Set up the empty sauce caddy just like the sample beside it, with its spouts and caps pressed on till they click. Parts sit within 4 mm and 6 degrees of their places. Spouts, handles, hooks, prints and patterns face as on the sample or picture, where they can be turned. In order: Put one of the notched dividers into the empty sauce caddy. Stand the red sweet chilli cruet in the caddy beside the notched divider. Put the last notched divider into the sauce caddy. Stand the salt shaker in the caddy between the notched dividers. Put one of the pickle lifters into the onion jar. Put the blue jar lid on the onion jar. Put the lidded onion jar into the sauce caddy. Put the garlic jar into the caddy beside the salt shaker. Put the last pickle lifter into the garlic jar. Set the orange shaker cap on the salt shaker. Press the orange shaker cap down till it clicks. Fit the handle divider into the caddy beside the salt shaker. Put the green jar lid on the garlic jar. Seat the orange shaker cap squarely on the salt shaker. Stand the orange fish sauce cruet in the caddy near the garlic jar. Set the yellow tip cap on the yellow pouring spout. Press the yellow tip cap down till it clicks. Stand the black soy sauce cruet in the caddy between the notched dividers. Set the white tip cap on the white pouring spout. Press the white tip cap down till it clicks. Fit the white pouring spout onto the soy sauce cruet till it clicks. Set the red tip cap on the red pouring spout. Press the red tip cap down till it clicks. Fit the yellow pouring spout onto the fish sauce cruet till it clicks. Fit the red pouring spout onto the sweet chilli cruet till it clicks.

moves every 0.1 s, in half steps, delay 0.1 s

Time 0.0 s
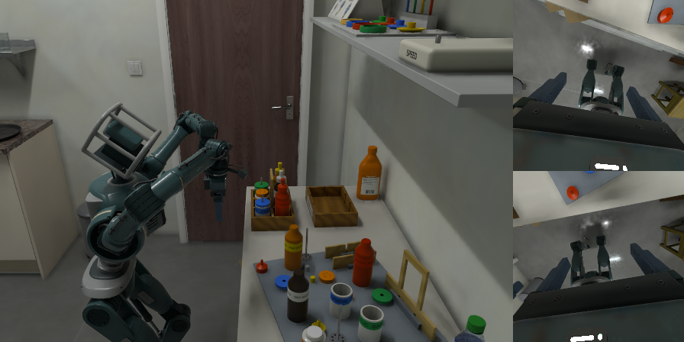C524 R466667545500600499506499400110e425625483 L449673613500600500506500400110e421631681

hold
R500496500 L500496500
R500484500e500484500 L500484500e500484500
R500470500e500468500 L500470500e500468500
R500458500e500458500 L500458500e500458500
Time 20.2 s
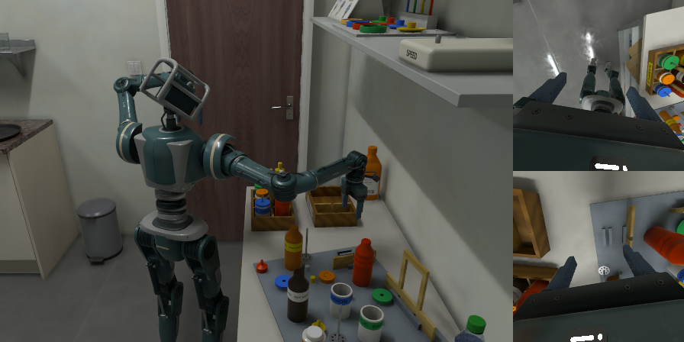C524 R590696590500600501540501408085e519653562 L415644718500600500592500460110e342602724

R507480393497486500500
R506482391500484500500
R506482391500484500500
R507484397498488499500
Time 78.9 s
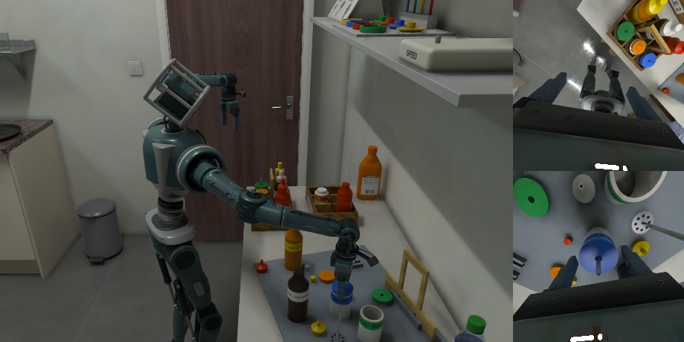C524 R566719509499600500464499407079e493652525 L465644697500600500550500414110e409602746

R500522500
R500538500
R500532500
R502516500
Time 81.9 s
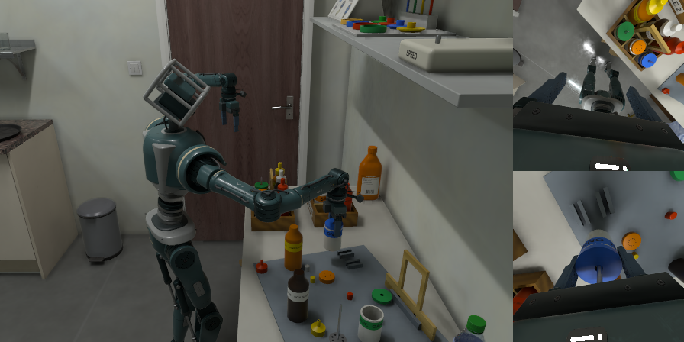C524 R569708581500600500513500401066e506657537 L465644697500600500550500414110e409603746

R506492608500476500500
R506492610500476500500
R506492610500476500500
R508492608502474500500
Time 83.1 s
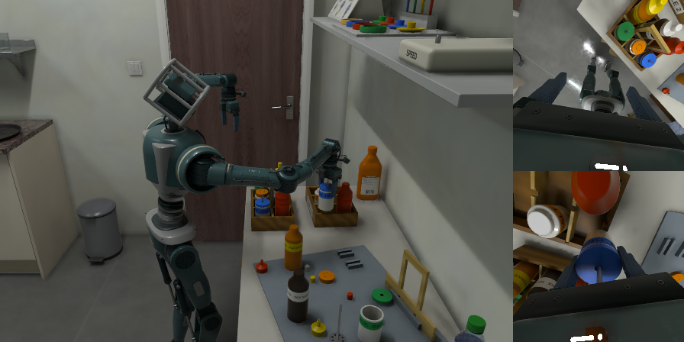C524 R573704651499600500559501419066e525659591 L465644697500600500550500414110e409602746

R501520532
R502514508
hold
hold
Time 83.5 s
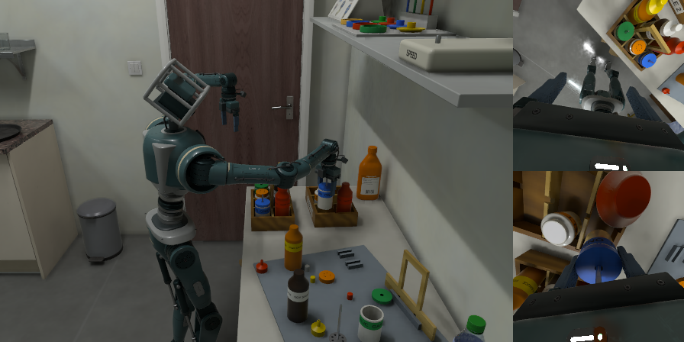C524 R573708658500600500560500420066e524660601 L465644697500600500550500414110e409602746

R498498500
hold
hold
hold
R502506502500498500500
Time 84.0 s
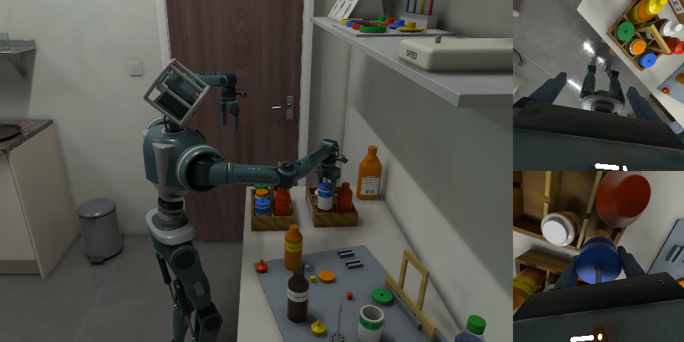C524 R573708658500600500560500420066e524660600 L465644697500600500550500414110e409602746

R502516504
R500528504
R500538502
R500546502
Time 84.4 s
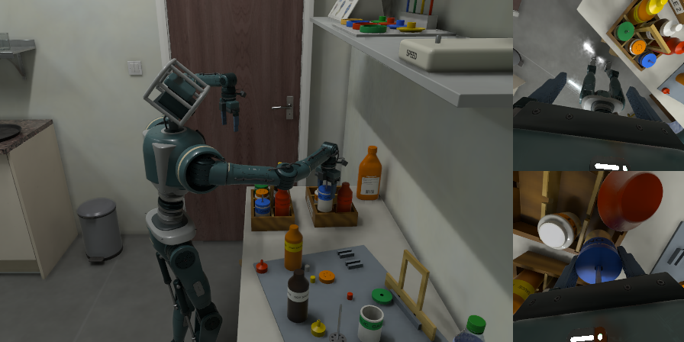C524 R573714658500600500561500421066e523662602 L465644697500600500550500414110e409602746

R500546500
R500540500
R500530500
R500520500
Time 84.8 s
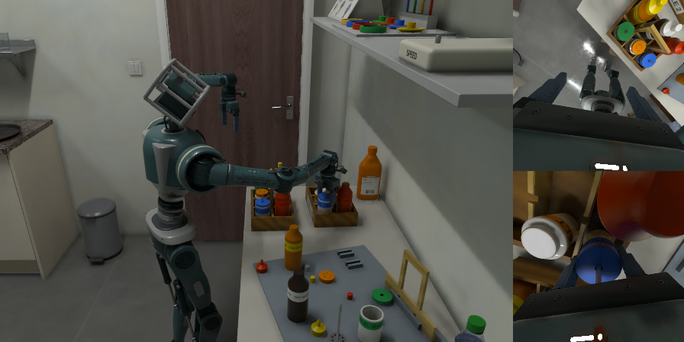C524 R573722658500600500561500421066e522665602 L465644697500600500550500414110e409602746

R500510500
hold
hold
R500502500500500500510
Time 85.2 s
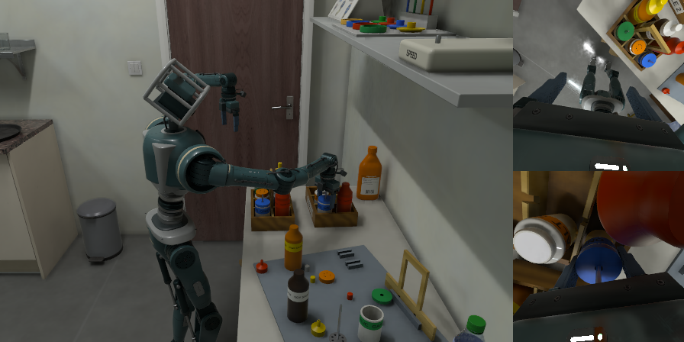C524 R573724658500600500561500421066e522667603 L465644697500600500550500414110e409602746

R500502500500500500508
hold
hold
R498498500
R498488500
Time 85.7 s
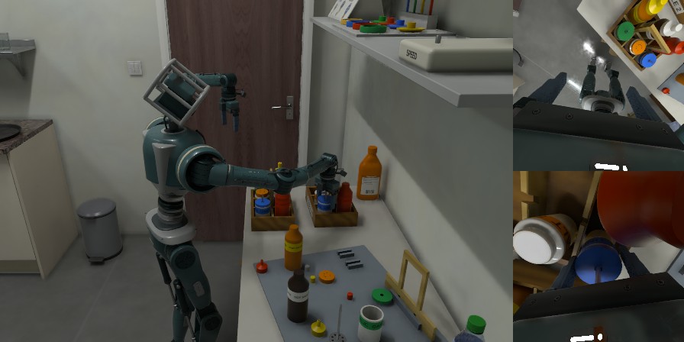C524 R573724658500600500561500421074e522667603 L465644697500600500550500414110e409602746

R500476500
R500452500
R500430500
R500414500e510456500
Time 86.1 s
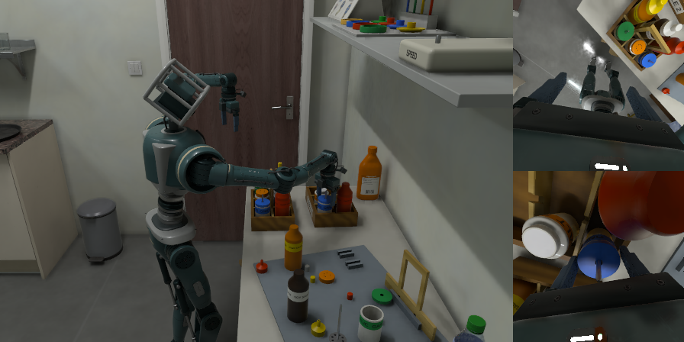C524 R573717658500600500561500421074e523663602 L465644697500600500550500414110e409602746

R500408500e508448500
R500412498e506454504
R498422500
R498444500
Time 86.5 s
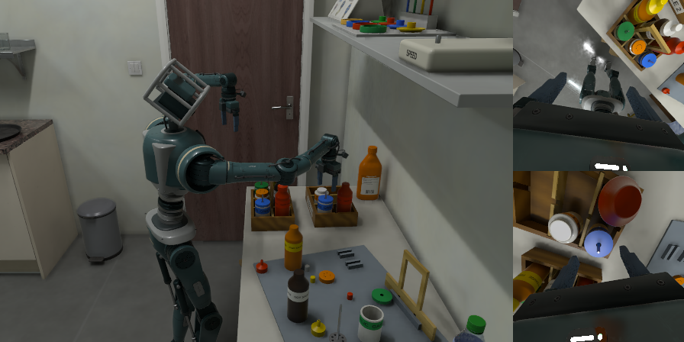C524 R573700658500600500561500421074e524655602 L465644697500600500550500414110e409602746

R500466500
R500486500
hold
hold
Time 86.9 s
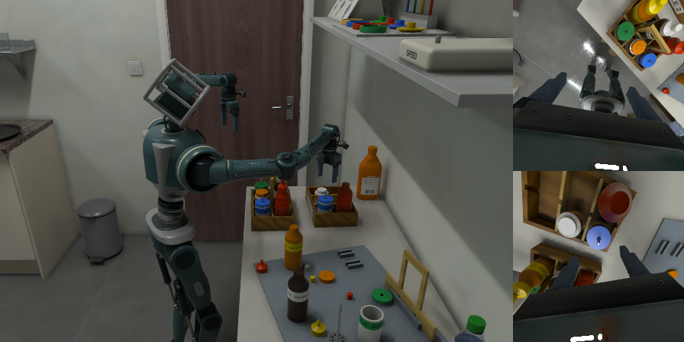C524 R573691658500600500561500421074e524651603 L465644697500600500550500414110e409602746

hold
B499498499
B497494497
B495489494
B492484491
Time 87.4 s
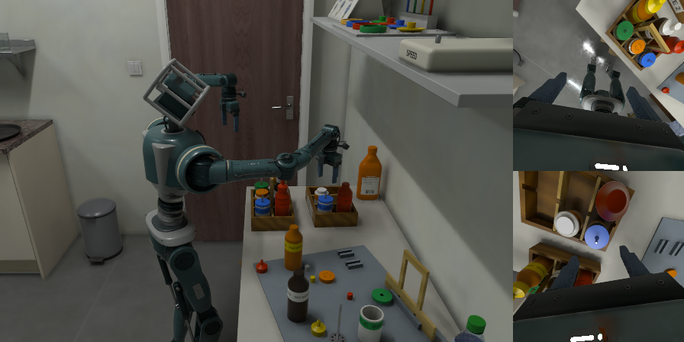C524 R573691655500600500560500420074e524651599 L466644695500600500550500413110e410602743

B490480488
B488477487
B487474485
B485470483
